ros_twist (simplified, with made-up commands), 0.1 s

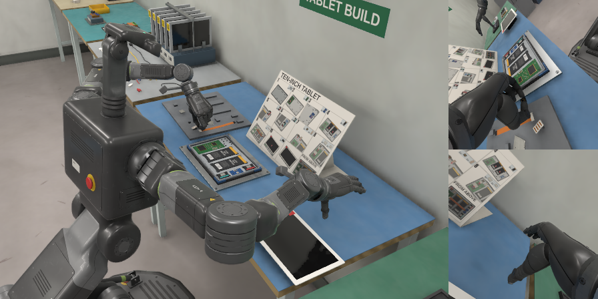R 474 -480 106, 41 -8 -91, 91 -4 42, 96, tips 15 -12 123, 21 106 124, 4 106 125, -13 107 122, -28 104 102. L 478 177 46, 13 -1 -99, 13 99 0, 3, tips 17 -33 106, 19 -58 108, 6 -45 64, -10 -42 57, -22 -41 52. Base. Camera -371 -975 878, 54 64 -55, 77 -64 1

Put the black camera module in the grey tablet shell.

right_twist: {linear: {x: 0.000, y: 0.000, z: 0.000}, angular: {x: 0.00, y: 0.00, z: 0.00}}
right_gripper: {position: 0.096}
right_thumb: {thumb_x: 0.000, thumb_y: 0.000, thumb_z: 0.000}
right_index: {index_x: 0.000, index_y: 0.000, index_z: 0.000}
right_middle: {middle_x: 0.000, middle_y: 0.000, middle_z: 0.000}
right_ring: {ring_x: 0.000, ring_y: 0.000, ring_z: 0.000}
right_little: {little_x: 0.000, little_y: 0.000, little_z: 0.000}
left_twist: {linear: {x: 0.101, y: -0.183, z: -0.020}, angular: {x: 0.04, y: 0.13, z: -0.15}}
left_gripper: {position: 0.000}
left_thumb: {thumb_x: 0.000, thumb_y: 0.000, thumb_z: 0.000}
left_index: {index_x: 0.000, index_y: 0.000, index_z: 0.000}
left_middle: {middle_x: 0.000, middle_y: 0.000, middle_z: 0.000}
left_ring: {ring_x: 0.000, ring_y: 0.000, ring_z: 0.000}
left_little: {little_x: 0.000, little_y: 0.000, little_z: 0.000}
cmd_vel: {linear: {x: 0.000, y: 0.000}, angular: {z: 0.00}}
